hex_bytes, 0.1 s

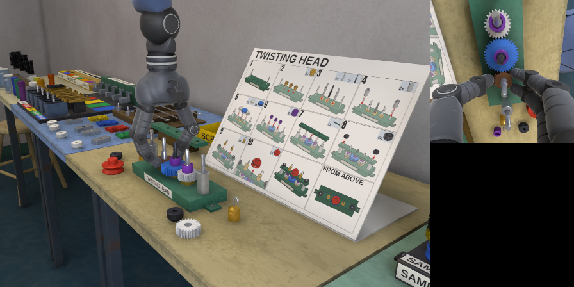R -103 279 777, 1 100 -1, -89 0 -45, 29, tips 0 -26 176, 15 25 178, -15 26 178. Base. Camera 334, 0 31 95, 100 0 0

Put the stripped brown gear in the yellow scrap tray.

8058027FF800800800D0D8008008008008148018007ED7FF800800800
